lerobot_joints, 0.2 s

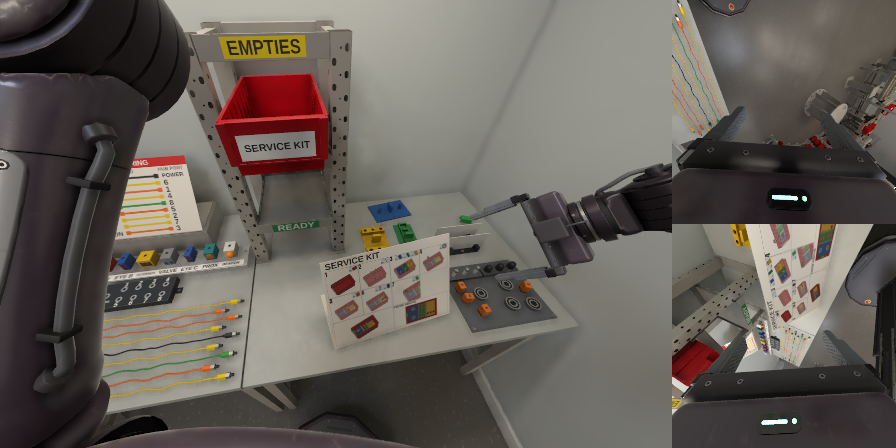R joints 110 86 -91 116 -71 33 13, 442 -258 449, 21 61 -77, -81 -33 -49, 110. L joints 134 -14 78 98 -59 102 118, 116 478 739, -55 6 -83, -83 -14 54, 110. Torso joints 928. Base. Head 6 45. Camera 136 7 786, 70 7 -71, 11 -99 0
{"right_j1.pos": 110.5, "right_j2.pos": 85.9, "right_j3.pos": -91.2, "right_j4.pos": 116.5, "right_j5.pos": -71.5, "right_j6.pos": 33.1, "right_j7.pos": 12.6, "right_grip.pos": 100, "left_j1.pos": 134.2, "left_j2.pos": -14.5, "left_j3.pos": 77.8, "left_j4.pos": 97.5, "left_j5.pos": -59.2, "left_j6.pos": 101.5, "left_j7.pos": 117.9, "left_grip.pos": 100, "t1.pos": 928.3, "forward.pos": 0.0, "left.pos": 0.0, "turn_left.pos": 0.0, "pan.pos": 6.0, "tilt.pos": 45.1}

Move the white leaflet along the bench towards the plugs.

{"right_j1.pos": 110.5, "right_j2.pos": 85.8, "right_j3.pos": -91.2, "right_j4.pos": 116.5, "right_j5.pos": -71.5, "right_j6.pos": 33.1, "right_j7.pos": 12.7, "right_grip.pos": 100, "left_j1.pos": 131.3, "left_j2.pos": -12.6, "left_j3.pos": 75.3, "left_j4.pos": 99.2, "left_j5.pos": -57.2, "left_j6.pos": 100.8, "left_j7.pos": 117.3, "left_grip.pos": 100, "t1.pos": 928.3, "forward.pos": 0.0, "left.pos": 0.0, "turn_left.pos": 0.0, "pan.pos": 6.1, "tilt.pos": 45.1}
